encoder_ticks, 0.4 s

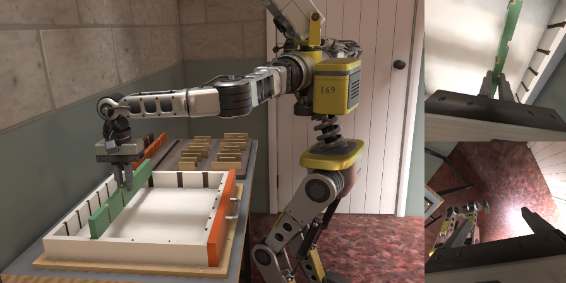R joints 94 97 -68 126 106 -111 32, 270 -395 211, 0 0 -100, 0 -100 0, 110. L joints 92 101 -94 77 90 -88 92, 269 653 82, 0 0 -100, 90 44 -1, 14. Torso joints 387. Base. Camera -431 1212 455, 57 -77 -30, -82 -58 -6
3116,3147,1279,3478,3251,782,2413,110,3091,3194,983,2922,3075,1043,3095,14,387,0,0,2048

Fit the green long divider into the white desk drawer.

3116,3148,1279,3478,3250,783,2412,110,3054,3184,924,2912,3105,1134,3092,0,387,0,0,2048
